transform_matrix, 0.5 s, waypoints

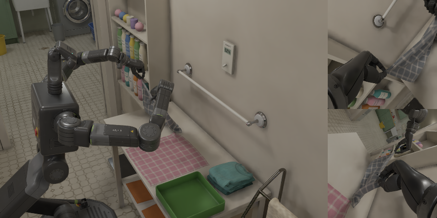R 575 -1 944, 37 24 -90, -22 96 17, 0, tips 16 43 122, 21 57 125, 5 55 124, -12 52 122, -28 53 109. L 578 270 983, 27 9 -96, -93 30 -23, 0, tips 15 -40 123, 16 -54 125, 6 -45 63, -10 -43 56, -22 -42 51. Base. Camera -90 -1461 1841, 37 78 -50, 90 -44 -2
right matrix: -0.901 -0.216 0.375 0.575 -0.131 0.962 0.240 -0.001 -0.413 0.168 -0.895 0.944; gripper: 0.000; thumb: 0.016 0.043 0.122; index: 0.021 0.057 0.125; middle: 0.005 0.055 0.124; ring: -0.012 0.052 0.122; little: -0.028 0.053 0.109
left matrix: -0.267 -0.926 0.267 0.578 -0.950 0.300 0.091 0.270 -0.164 -0.230 -0.959 0.983; gripper: 0.000; thumb: 0.015 -0.040 0.123; index: 0.016 -0.054 0.125; middle: 0.006 -0.045 0.063; ring: -0.010 -0.043 0.056; little: -0.022 -0.042 0.051
base: 0.000 0.000 0.000

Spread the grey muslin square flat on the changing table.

right matrix: -0.921 -0.188 0.341 0.511 -0.118 0.970 0.214 0.006 -0.371 0.157 -0.915 0.888; thumb: 0.016 0.051 0.119; index: 0.020 0.050 0.123; middle: 0.005 0.053 0.123
left matrix: -0.320 -0.922 0.218 0.511 -0.939 0.339 0.053 0.277 -0.123 -0.188 -0.974 0.925; thumb: 0.019 -0.067 0.110; index: 0.021 -0.027 0.110; little: -0.021 -0.042 0.051
